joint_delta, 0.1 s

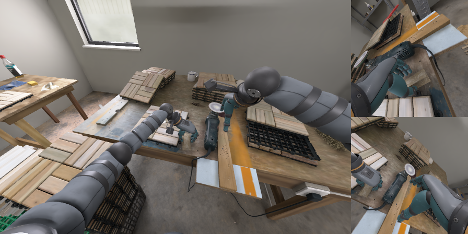R joints 98 35 -80 100 -114 88 -116, 514 -90 241, 0 0 -100, 100 0 0, 96, tips 15 -12 123, 21 106 124, 4 106 125, -13 107 122, -28 104 102. L joints 57 16 -43 57 73 -75 -55, 540 48 30, 0 0 -100, -22 97 0, 41, tips 15 -19 124, 21 -74 125, 4 -75 125, -12 -76 122, -27 -78 109. Torso joints 697. Camera 138 19 547, 73 17 -66, 23 -97 0

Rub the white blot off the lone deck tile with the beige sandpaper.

L498489498479498511486492t500496500i500505500m500505500r500505500l500504500
